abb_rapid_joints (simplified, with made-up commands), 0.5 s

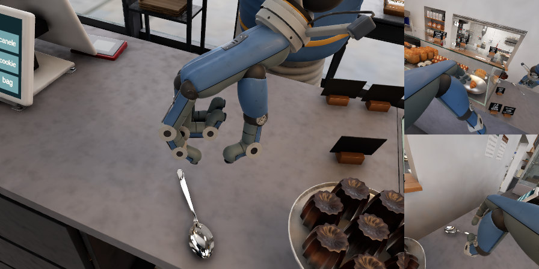R joints 126 -8 -37 94 -26 -22 122, 709 -684 1066, 33 -17 -93, -26 -96 9, 17, tips 29 45 176, 31 106 178, 11 70 119, -19 64 106. L joints 139 50 41 124 75 9 -85, 608 66 1220, -6 -73 -68, -98 16 -9, 154, tips 26 17 196, 37 -167 199, 7 -168 200, -22 -169 194. Torso joints 318. Camera 1018 -846 1462, -65 30 -70, 37 93 5
T_ROB_R: MoveAbsJ [126.3,-7.7,-36.5,94.4,-25.8,-22.4,121.6], v10, fine, tool0;
T_ROB_R: g_MoveTo 17.0;
T_ROB_R: Set_thumb [29.4,44.9,175.8];
T_ROB_R: Set_index [31.2,105.7,178.4];
T_ROB_R: Set_middle [10.7,69.7,119.3];
T_ROB_R: Set_ring [-18.6,64.3,106.3];
T_ROB_L: MoveAbsJ [138.6,50.1,41.1,124.4,74.5,9.1,-85.1], v10, fine, tool0;
T_ROB_L: g_MoveTo 153.6;
T_ROB_L: Set_thumb [26.4,17.3,196.4];
T_ROB_L: Set_index [37.1,-167.0,198.5];
T_ROB_L: Set_middle [7.0,-167.6,199.6];
T_ROB_L: Set_ring [-22.1,-168.6,193.7];
Set_torso [318.5];

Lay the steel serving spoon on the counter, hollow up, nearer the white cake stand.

T_ROB_R: MoveAbsJ [130.4,-10.9,-35.4,100.1,-26.0,-22.6,121.9], v100, fine, tool0;
T_ROB_R: g_MoveTo 17.1;
T_ROB_R: Set_thumb [29.5,44.5,176.6];
T_ROB_R: Set_index [31.5,105.2,178.8];
T_ROB_R: Set_middle [10.4,70.2,119.1];
T_ROB_R: Set_ring [-18.6,64.3,106.5];
T_ROB_L: MoveAbsJ [138.3,50.3,41.5,124.3,74.1,9.4,-84.8], v10, fine, tool0;
